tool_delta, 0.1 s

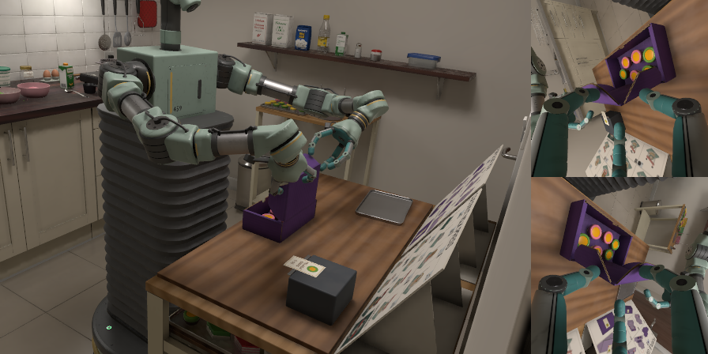R 96 434 1108, 15 65 75, 55 -68 48, 64, tips 0 -40 147, 35 20 147, -35 20 147. L 201 435 1265, -62 64 -45, 20 68 70, 65, tips 0 41 147, 35 -20 147, -35 -20 147. Base. Camera 1454, 3 37 93, 100 -8 0

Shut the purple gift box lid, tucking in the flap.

R500498498t500501500i500500500m500500500 L499500501500500500501t500499500i501500500m500500500 B500500500
